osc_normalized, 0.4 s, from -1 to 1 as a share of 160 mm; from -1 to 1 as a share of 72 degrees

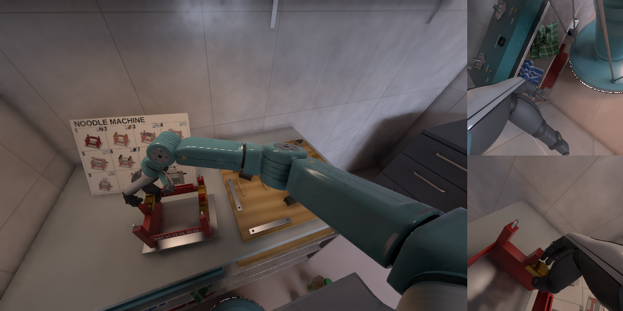R 476 156 917, 3 2 -100, 11 99 2, 37, tips 15 21 124, 22 73 125, 4 73 125. L 25 337 610, -38 27 -89, -88 21 43, 96, tips 15 12 123, 21 -106 124, 4 -106 125. Base. Head -17 43. Camera 150 -25 1359, 69 -22 -69, -30 -95 0

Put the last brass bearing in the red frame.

[0.006, -0.097, 0.298, -0.004, 0.000, 0.025, 0.20, 0.000, 0.000, 0.000, 0.000, 0.000, 0.000, 0.000, 0.006, 0.000, 0.000, 0.000, 0.000, 0.000, 0.000, 0.000, -1.00, 0.000, 0.000, 0.000, 0.000, 0.000, 0.000, 0.000, 0.000, 0.000, 0.000, 0.000, 0.000, 0.000, 0.000]
